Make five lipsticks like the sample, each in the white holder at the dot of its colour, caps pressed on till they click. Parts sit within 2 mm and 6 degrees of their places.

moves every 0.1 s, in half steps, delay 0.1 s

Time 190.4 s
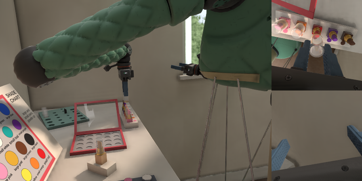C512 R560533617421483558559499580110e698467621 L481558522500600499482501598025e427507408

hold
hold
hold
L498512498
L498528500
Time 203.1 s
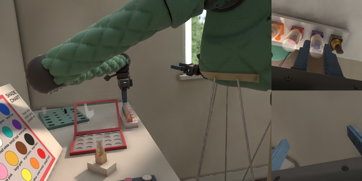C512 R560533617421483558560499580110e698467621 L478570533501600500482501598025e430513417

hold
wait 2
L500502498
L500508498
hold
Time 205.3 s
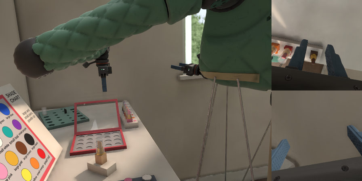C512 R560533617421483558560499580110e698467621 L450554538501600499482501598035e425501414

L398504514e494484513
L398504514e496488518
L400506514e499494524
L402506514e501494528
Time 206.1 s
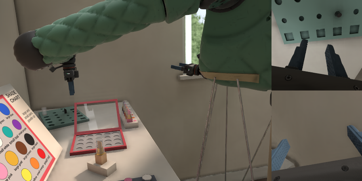C512 R560533617421483558560499580110e697467621 L405558545501600499482501598035e423496420

L404518515
L402522514e509496561
L404526515e512496568
L408530513e517504577
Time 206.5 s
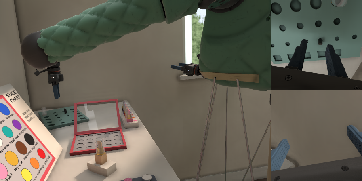C512 R560533617421483558560499580110e697466621 L383562549501600499482501598035e424495430

L420536511e521506577
L445532507
L469526504
L488516501
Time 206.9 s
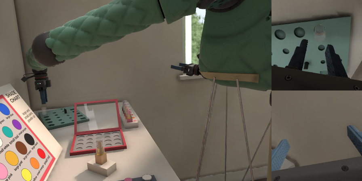C512 R560533617421483558560499580110e697466621 L365570552501600499482501598035e427495442

L498504498
hold
hold
L502516498
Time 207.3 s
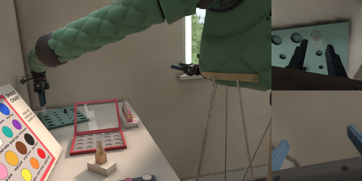C512 R560533616421483558559499580110e697466621 L363572552501600499482501598035e427496444

L502532498
L500534496
L500522498
L502510498
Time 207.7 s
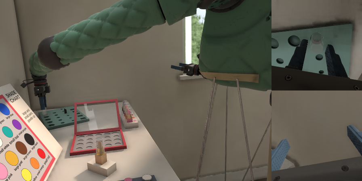C512 R560533617421483558560499580110e697466621 L363578552501600499482501598035e429499446

hold
L500498496
L500498496502500500482
hold
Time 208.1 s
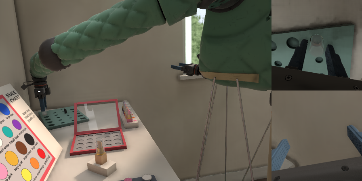C512 R560533616421483558559499580110e697466621 L363580552500600499482501598035e429500446

L502496498500500500500
hold
hold
L500498496
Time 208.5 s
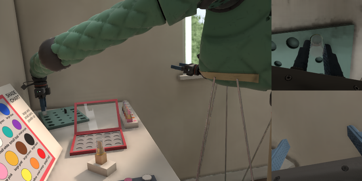C512 R560533617421483558560499580110e697466621 L363580552500600500482500598025e429500446

L500486496
L500468496
L500450498
L502442498e495474511
L500452496
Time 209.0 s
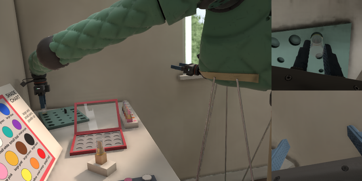C512 R560533617421483558559499580110e697466621 L363574552500600500482500598025e428498444

L500474496
hold
hold
hold
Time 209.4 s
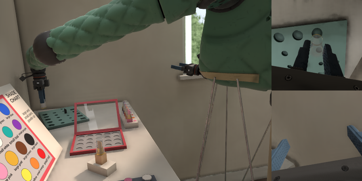C512 R560533616421483558559499580110e697466621 L364568552500600500482500598025e427494443

L525494497
L551490494
L578486491
L596482489e496510465
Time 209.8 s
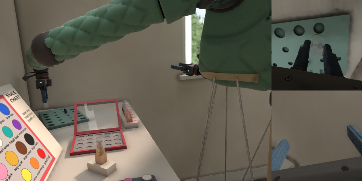C512 R560533617421483558559499580110e697466622 L369567552500600500482500598025e426495439

L606482489e496508467
L608482491e499510474
L608484491e500512480
L606484491e502510486
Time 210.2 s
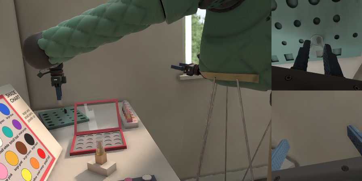C512 R560533616421483558559499580110e697466621 L391564550499600500482500598025e424497428

L606484491e503512490
L610482491e503510494
L608484489
L604484490
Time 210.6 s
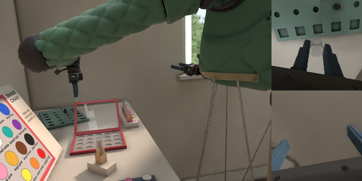C512 R560533617421483558559499580110e697467621 L415561549500600500482500598025e424498422

L606484491
L608482491
L606482491e504508515
L604484490
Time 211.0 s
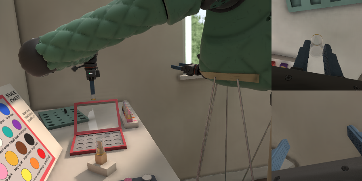C512 R560533617421483558559499580110e697467621 L438558547500600500482500598025e425501421

L606484491
L608486491
L602490490e510516531
L594498491e510516531
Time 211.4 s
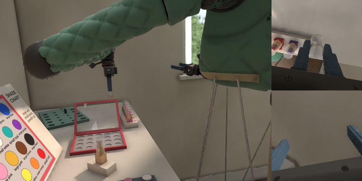C512 R560533617421483558560499580110e698467621 L461555545500600500482500598025e426504424

L565512494
L533522494
L511516495
hold
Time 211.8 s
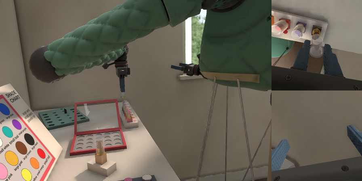C512 R560533617421483558559499580110e697467621 L476557544500600500482500598025e428508428

hold
hold
L502512498
L502528498
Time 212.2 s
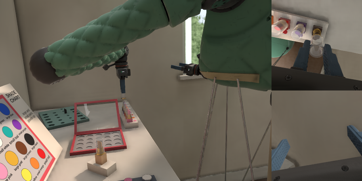C512 R560533616421483558559499580110e698467621 L476558544500600500482500598025e429508428

L500536498
L500534498
L500528498
L500522498
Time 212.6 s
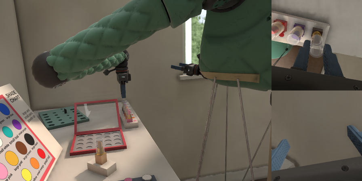C512 R560533617421483558560499580110e698467621 L476566545500600500482500598025e430512427

L500518496
L500514496e501502506
L500512498
L500510498
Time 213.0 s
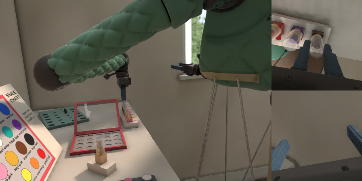C512 R560533617421483558560499580110e697467621 L476571544500600500482500598025e431513427

L500508498
hold
hold
L500498498
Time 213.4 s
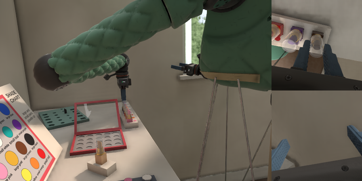C512 R560533616421483558559499580110e698467621 L476571545500600500482500598025e431513427

L500490498
L500488496
hold
hold
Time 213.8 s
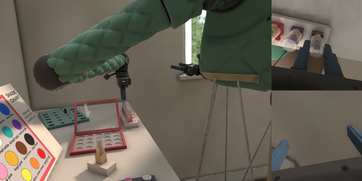C512 R560533617421483558560499580110e697467621 L476570545500600500482501598025e431513427

hold
hold
L500502498
L500506498
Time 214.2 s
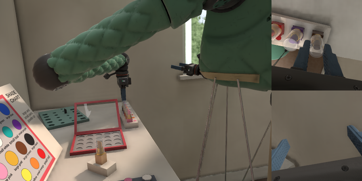C512 R560533617421483558559499580110e697467621 L476570544500600500482500598025e431513427

L500504498
L500500498500500500515
L500498498500500500510
hold
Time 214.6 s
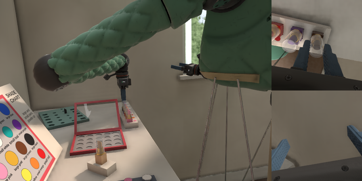C512 R560533617421483558559499580110e697467621 L476571545500600499482501598025e431514427

hold
L500496498
L500480498
L502458496500500500540
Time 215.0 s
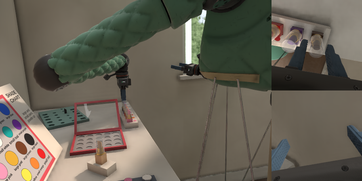C512 R560533617421483558560499580110e697467621 L476571545500600499482501598035e431514427

L503434494500500500540
L505416491500500500540e487464510
L517406480500500500540e483460504
L528412465500500500537e486466498
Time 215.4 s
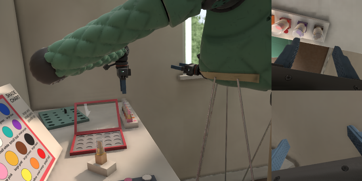C512 R560533617421483558559499580110e698467621 L477555543500600500482500598073e429508427

L538422450
L546428439
L550438438
L547446441
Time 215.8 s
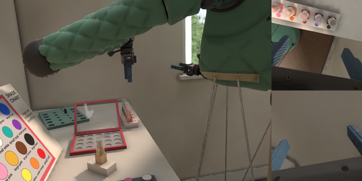C512 R560533616421483558559499580110e698467621 L486539533500600500482500598100e426502424

L536470456
L524494471
L512504485
hold
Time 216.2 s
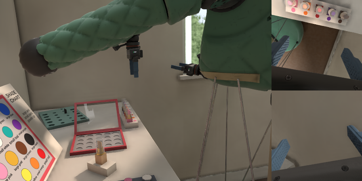C512 R560533617421483558559499580110e698467621 L493534525500600500482500598100e425501421

L500498496
hold
hold
hold
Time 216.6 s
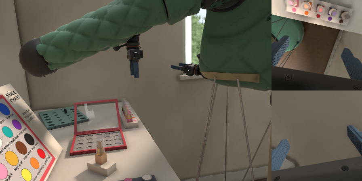C512 R560533617421483558559499580110e698467621 L493534524500600500482500598100e425501421

hold
L500498498
hold
hold
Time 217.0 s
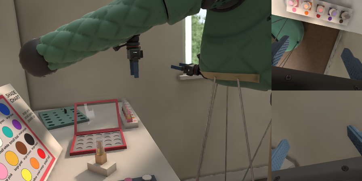C512 R560533617421483558559499580110e698467621 L493534524500600500482500598100e425501421

done
